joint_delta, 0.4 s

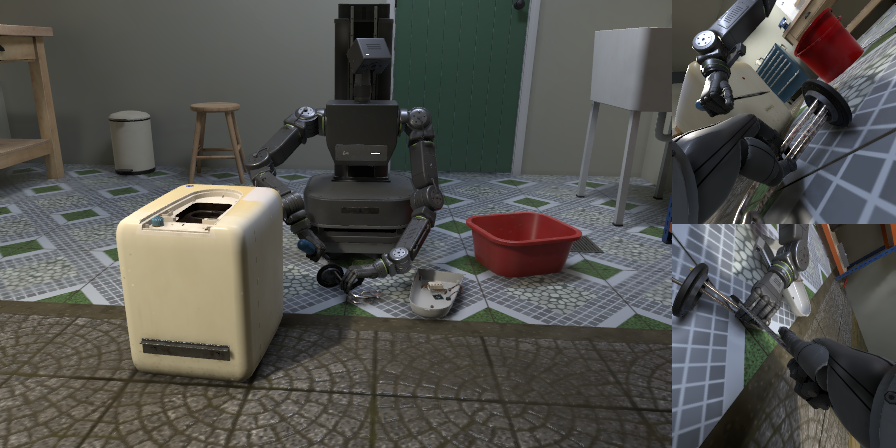R joints 61 32 -74 67 84 -53 -67, 614 -146 140, 29 -17 -94, 6 99 -16, 0, tips 54 81 66, 19 39 47, 5 26 51, -8 21 49, -23 31 59. L joints 31 9 -47 47 119 -44 -107, 519 -41 27, 18 -54 -82, -20 80 -57, 0, tips 14 -33 103, 17 -49 106, 2 -42 104, -10 -41 102, -24 -47 92. Torso joints 48. Base. Camera 2111 3 779, -95 -5 -31, -5 100 0

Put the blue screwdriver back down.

R527539508649432553770500t499499501i500502499m499503498r499502495l500501497 L494493510485507493476500t505463474i499526487m502511494r501505497l501503499 B500500500
